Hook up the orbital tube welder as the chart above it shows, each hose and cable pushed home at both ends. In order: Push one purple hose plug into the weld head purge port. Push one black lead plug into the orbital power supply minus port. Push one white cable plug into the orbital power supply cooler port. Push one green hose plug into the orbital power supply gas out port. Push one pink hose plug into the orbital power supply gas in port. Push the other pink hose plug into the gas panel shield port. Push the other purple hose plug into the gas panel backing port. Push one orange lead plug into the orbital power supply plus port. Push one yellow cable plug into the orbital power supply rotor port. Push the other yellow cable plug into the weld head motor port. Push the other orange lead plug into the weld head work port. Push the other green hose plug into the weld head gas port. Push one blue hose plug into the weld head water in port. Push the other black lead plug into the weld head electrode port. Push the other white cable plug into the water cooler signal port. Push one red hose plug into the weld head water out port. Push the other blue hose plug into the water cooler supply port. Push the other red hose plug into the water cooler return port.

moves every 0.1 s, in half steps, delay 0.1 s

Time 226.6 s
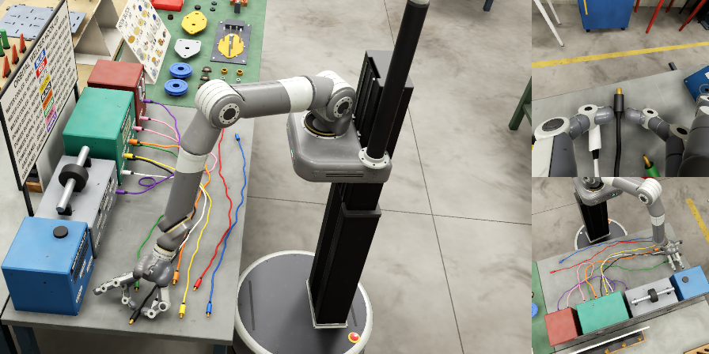C543 R441873497466575444408487538018t500477658i530622660m500518660r470626656e491728558

Rt500491500
Rt500494501
Rt500497501
Rt500499501
Rt500501500i500501499
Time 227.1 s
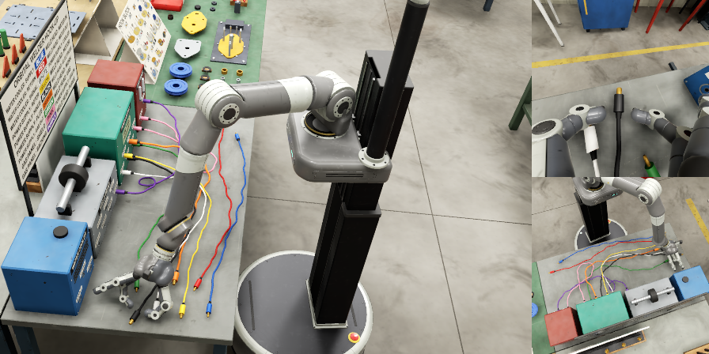C543 R441873497466575444408487538037t500466658i530624658m500526660r470625657e491728558

Rt500502500
Rt500503500
Rt500504500
hold
Rt500503500
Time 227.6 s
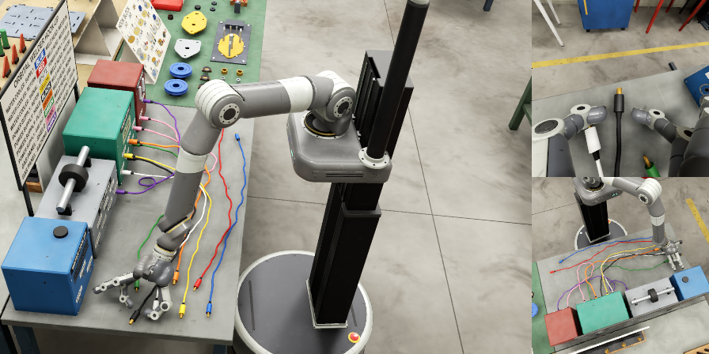C543 R441873497466575444408487538034t500468658i530625657m500526660r470625657e491728558

hold
Rt500502500
R500498500
R500492500
R502484502
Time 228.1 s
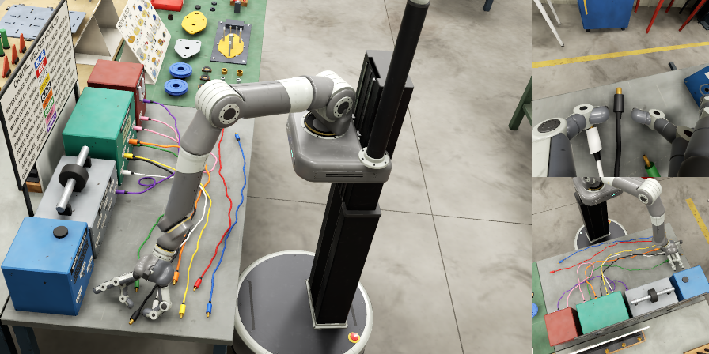C543 R441872497466575444408487538032t500471658i530625657m500526660r470625657e491727558

R506474510
R510470516e510466502
R512474520
R514484520
R508494518
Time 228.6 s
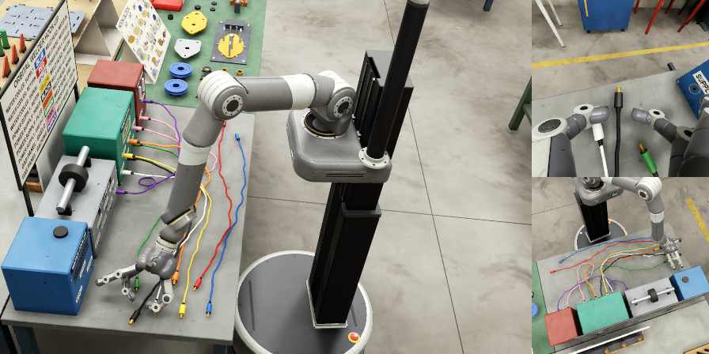C543 R443866500465575444409486538031t500472658i530625657m500526660r470625657e493721559

R504498510
R502500504
hold
hold
R510494502498496502500
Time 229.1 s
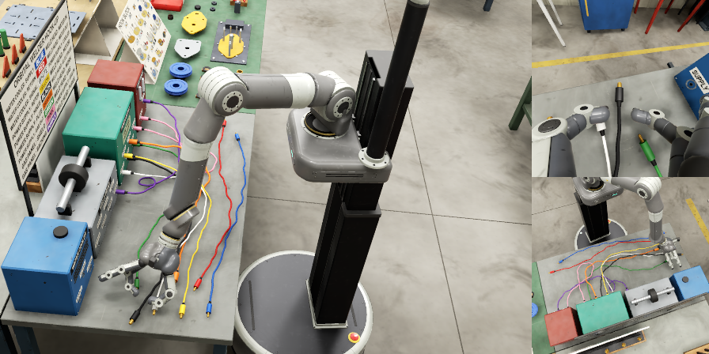C543 R445865502466575444408486538031t500472658i530625657m500526660r470625657e493719560

R522486506494492504500
R548482512492484504500
R572484518490478506500e494488518
R586488522492474504500e496488514
R592498522500472498500e500488508
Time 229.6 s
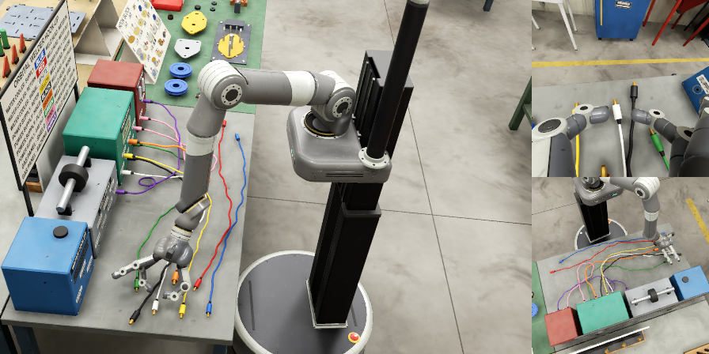C543 R457862505471570435405484526031t500472658i530625657m500526660r470625657e492716563

R582514520508476496500e504494498
R564526516510478496500e506504488
R540528510508486496500
R516524504504494498500
R504514500
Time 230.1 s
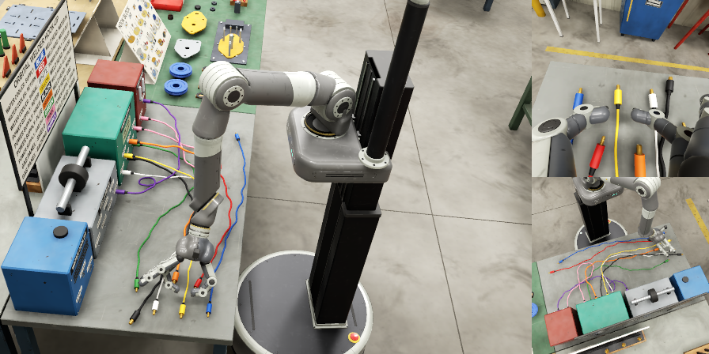C543 R474866510484575435401485508031t500472658i530625657m500526660r470625657e493716561

hold
hold
R500506490500498500500t500503500m500496500
R498516478500496498500t500504500m500495500
R498524476500494498500t500504500m500495500
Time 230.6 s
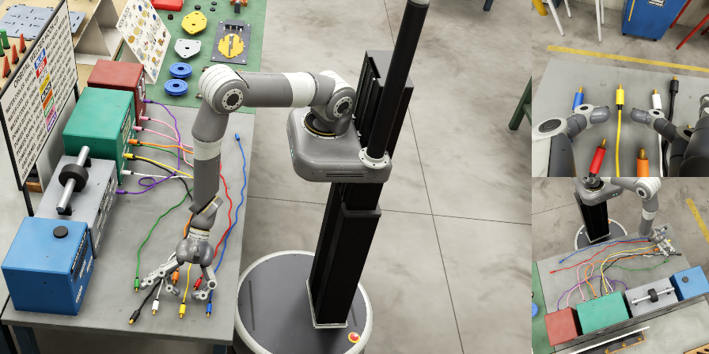C543 R475869508485575435401486506028t500473658i530625657m500525660r470625657e493718560

R498530480500494500500t500504500m500495500
R498524488m500495500
R498518496t500503499m500495500
Rt500504499m500495500
Rm500495500
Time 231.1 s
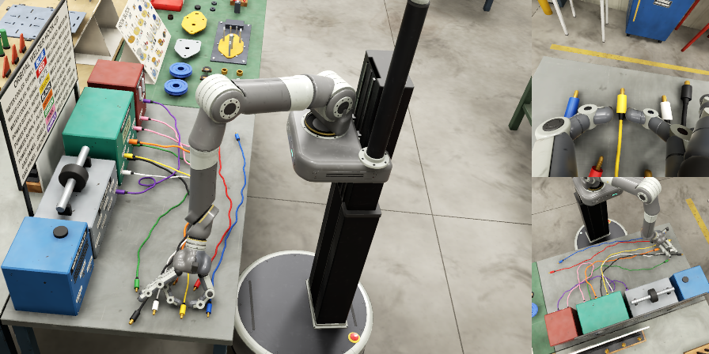C543 R474874504488574434401486502016t500478657i530625657m500517660r470625657e491724559

R498506500t500503501m500495500
Rt500503501m500495500
Rt500503501m500499500
Rt500501499i500498502m500495497r500498502
Ri500496504r500496504
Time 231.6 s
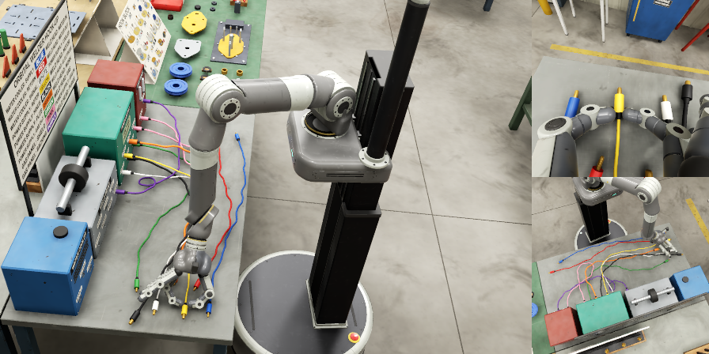C543 R474874504488575434401487503009t500481657i530625657m500513661r470625657e491725559

Rt500502499i500494505m500494497r500495504
Rr500497502
Rt500503500m500494498
Rt500504499i500497502m500493497r500499500
Rt500505499i500497503
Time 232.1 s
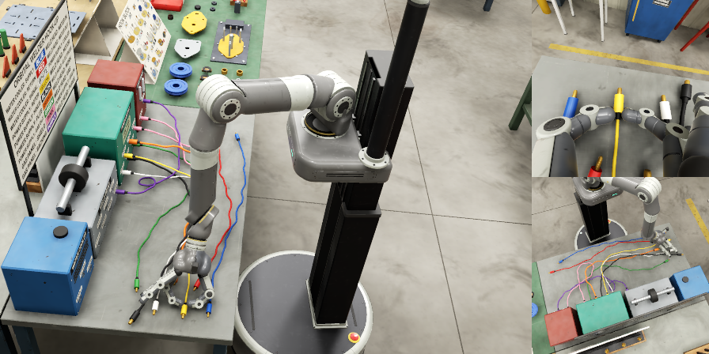C543 R474874504487575435401486503008t500480657i530618662m500512660r470619662e491724559

Ri500496503m500491496r500499500
Rt500506498i500496503m500491495
Ri500499501m500490495r500499500
Rt500507497i500498501m500489494
hold
Rt500508497i500499500m500487493r500499501
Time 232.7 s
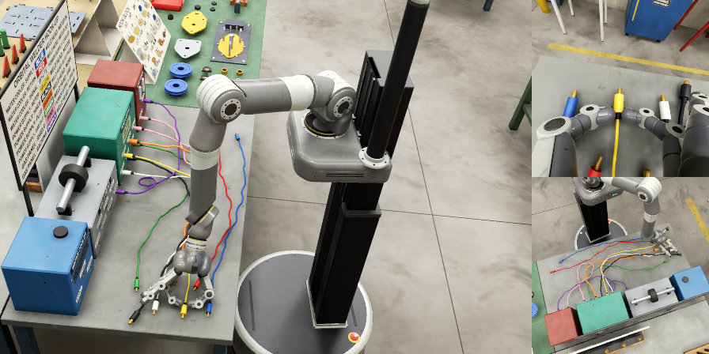C543 R474874504487575435401485503008t500480657i530613666m500512660r470618663e492724558

Rt500509496i500498501
Ri500497502m500486492r500499501
hold
Rt500510496i500497502m500484491r500497502
hold
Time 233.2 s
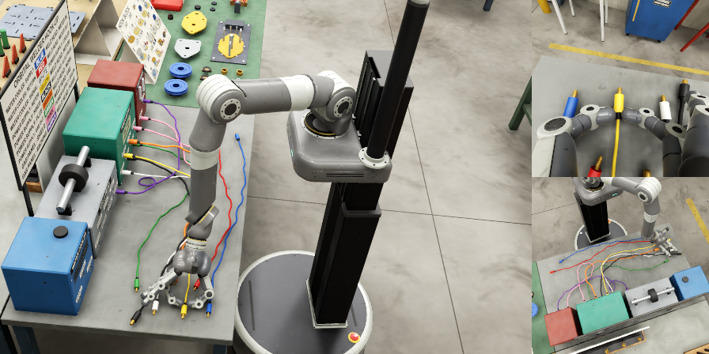C543 R474874504487575435401485502008t500481657i530610668m500512660r470618663e491724559

Rt500511495i500497502m500482490
Rm500481489r500495504
Rt500512494i500497502m500481488r500493505
hold
Rt500513493i500497501m500479487r500496503
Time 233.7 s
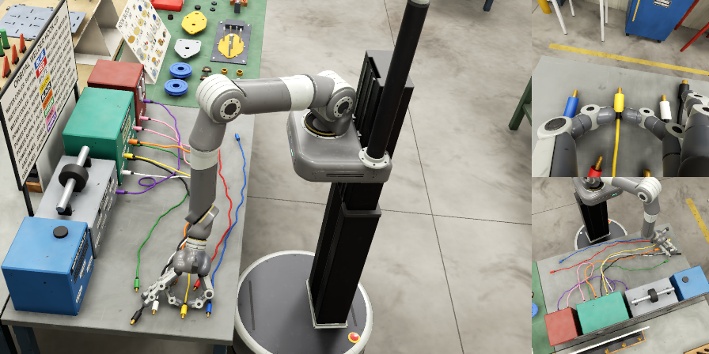C543 R474874504487575435401485503008t500481658i530606671m500512661r470616664e491724559

Ri500498501r500494504
Rt500514493i500498501m500478486r500493505
hold
Rt500515492i500498501m500477485r500492505
Ri500497502m500476484
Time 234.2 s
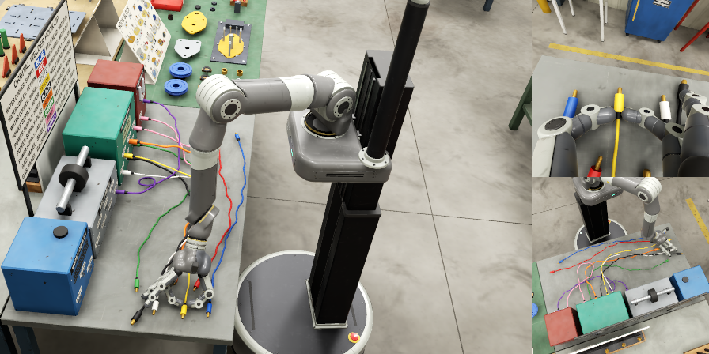C543 R474874504487575435401485503008t500481658i530603672m500512661r470615665e492724558

Ri500512492r500511490
Ri500516490r500514488
Ri500515490r500514488
Ri500513490r500504497
Ri500510492
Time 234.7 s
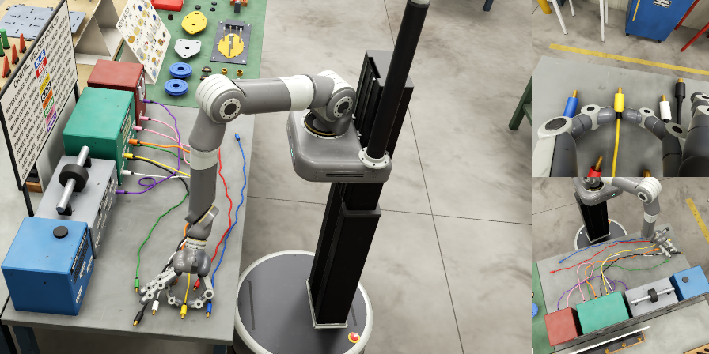C543 R474874504488574434401486503008t500481658i530617663m500512661r470628654e491724559

hold
Rr500498502
hold
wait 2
R500490502
R498470504e510470500
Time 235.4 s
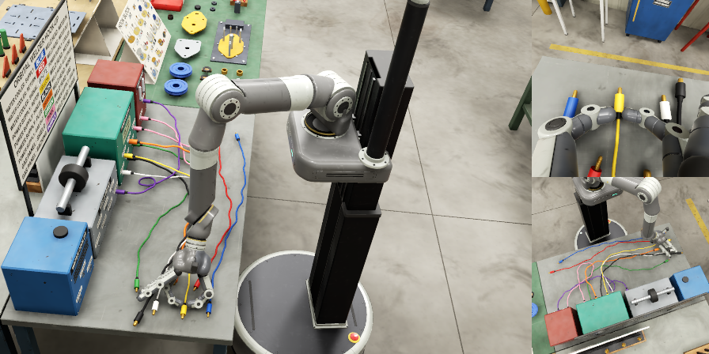C543 R474874504488575434401486503008t500481658i530626656m500512661r470625656e491724559

R486440512500502500500
R478420522498506500500
R468422536494518502500
R464434544488530504500e506450534
R462448548486534504500e500470532
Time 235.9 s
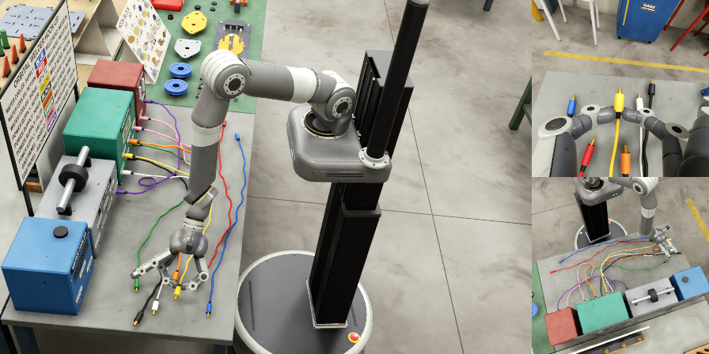C543 R468856510480572434402485513008t500481658i530626656m500512661r470625656e494710565

R460460550486534506500
R460468556486534508500
R462474558486536508500
R464482558488536508500
R462488560490536508500e486508520
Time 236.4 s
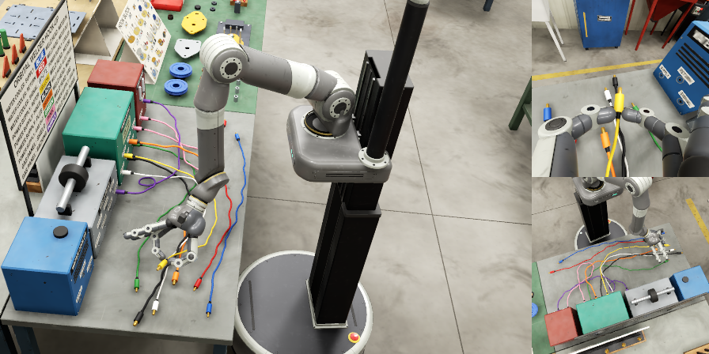C543 R457846525454562436413484546008t500481658i530626656m500512661r470625656e492704575

R462492564494536506500
R462496564496538506500
R464502562498538504500
R462508560500538502500
R462510558500538500500
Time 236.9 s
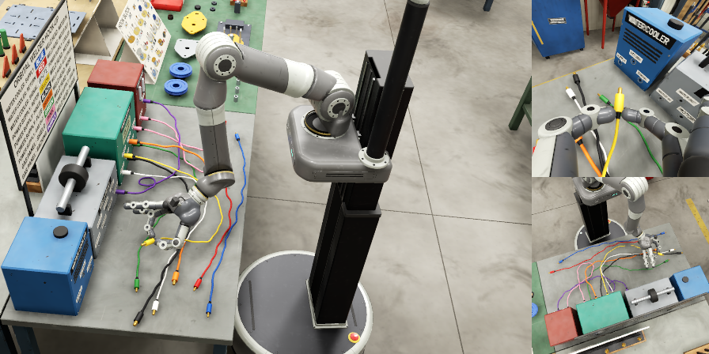C543 R446845543432557454435483574008t500481658i530626656m500512661r470625656e488706580

R464514558502538496500e498506496
R466518556504536492500e504502488
R466522550504536490500
R464526548504536488500
R464528544504536486500
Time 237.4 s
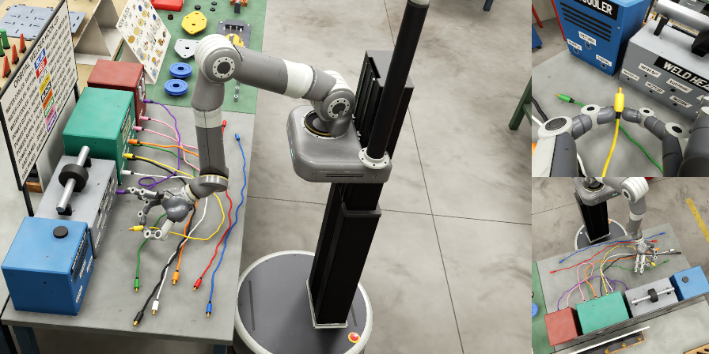C543 R436850559424562481464484592008t500481658i530626656m500512661r470625656e488708580

R464530540504534484500
R466532534504534482500
R464534530502534482500
R462536524500532484500
R460538518500526488500
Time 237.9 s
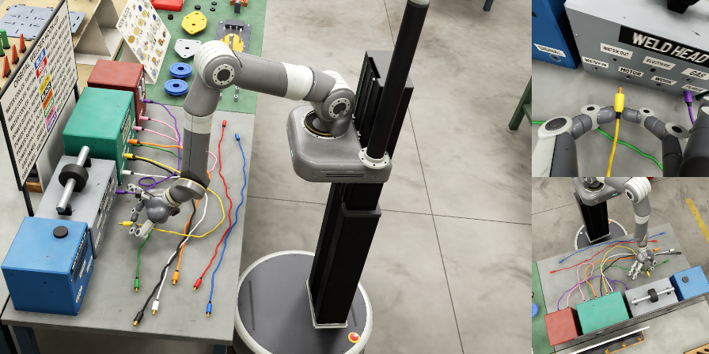C543 R426860570433574506493486599008t500481658i530626656m500512661r470625656e488711576

R458536512500518492500
R464528508500510496500
R474516504
R488506502
hold
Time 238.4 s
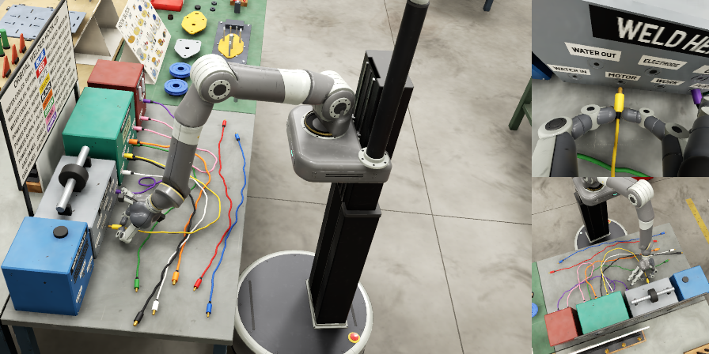C543 R417867572438577513504486599008t500481658i530626656m500512661r470625656e486719573

hold
R492498500
R484498502500498500500
R486500502
R488500502500498502500
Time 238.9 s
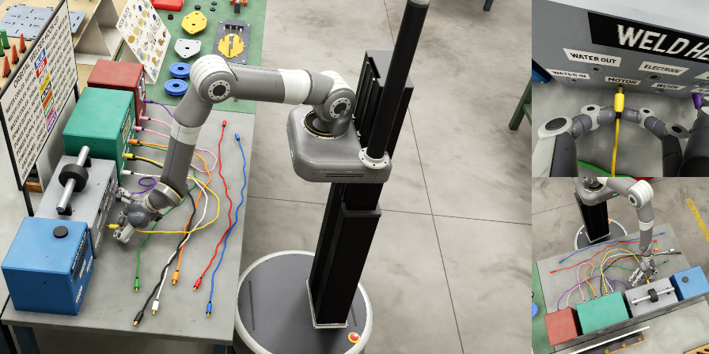C543 R414867573438577513503486599008t500481658i530626656m500512661r470625656e486719573

R488498500
R488498500
R488498500
R484500500
R484500500
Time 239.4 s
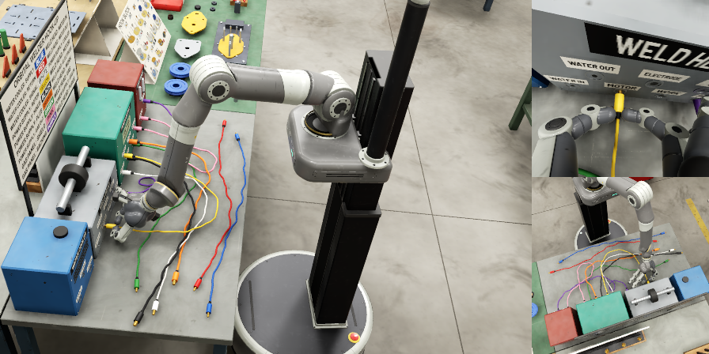C543 R412867573437577512503486599008t500481658i530626656m500512661r470625656e485720574

R486498500
R486498500
R486498500
hold
hold
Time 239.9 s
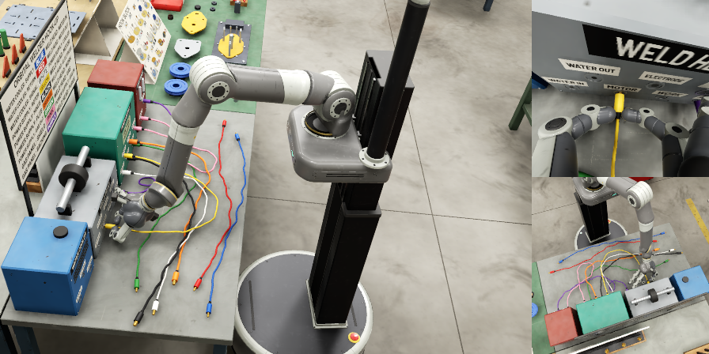C543 R411867573437577512503486599008t500481658i530626656m500512661r470625656e485721574

R488498500t500508496m500487493
R492498500t500499500m500499500
R494498500t500498500m500501500
R498500500500502502500t500497500m500503500
R506504500500504502500t500496500m500504500
R514506498500504502500m500504500
R516504498500504504500t500499500m500504500
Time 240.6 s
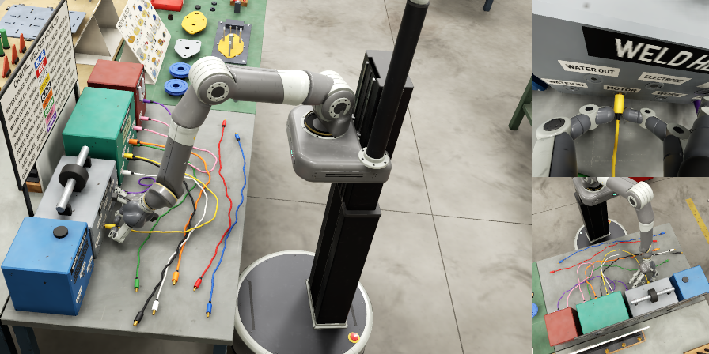C543 R412868573436576513504486599013t500478658i530626656m500514661r470625656e485721573

R514504498t500502500i500499501
R508504500500502500500
Rt500503500
R500500500m500500499r500499500
hold
